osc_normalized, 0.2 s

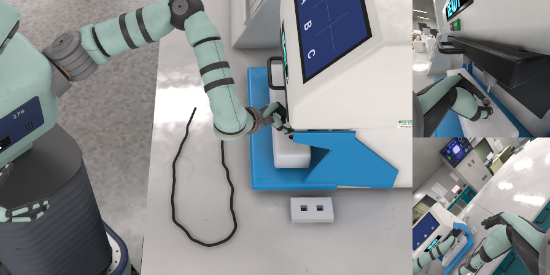R 421 -93 398, -13 98 -13, 94 8 -34, 81, tips 13 -10 103, 18 89 104, 3 90 105. L 565 527 138, 63 42 -66, 56 -83 0, 7, tips 13 -24 105, 13 -50 105, 5 -36 61. Camera 1123 -269 1364, -45 40 -80, 70 72 -3

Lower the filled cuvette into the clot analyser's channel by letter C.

[0.000, 0.000, 0.000, 0.000, 0.000, 0.000, -1.00, 0.000, 0.000, 0.000, 0.000, 0.000, 0.000, 0.000, 0.000, 0.000, 0.002, 0.004, -0.021, 0.000, 0.000, 0.000, 0.90, 0.000, 0.000, 0.000, 0.000, 0.000, 0.000, 0.000, 0.000, 0.000]
